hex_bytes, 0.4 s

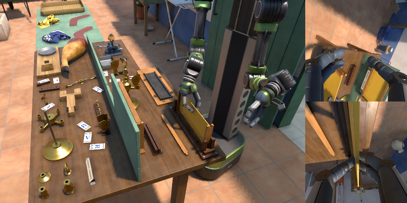R 217 800 950, 27 85 -45, 92 -8 39, 0, tips 0 -8 145, 12 7 146, -12 7 147. L 395 667 718, -52 74 -42, -58 -67 -46, 44, tips 0 31 145, 12 -30 146, -12 -30 146. Base. Camera 947, 0 62 79, 100 -1 0

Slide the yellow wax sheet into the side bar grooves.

8157F782780480180DFFF80078583380087783180087282C800800800800800800A62800800800800800800800800800800800800
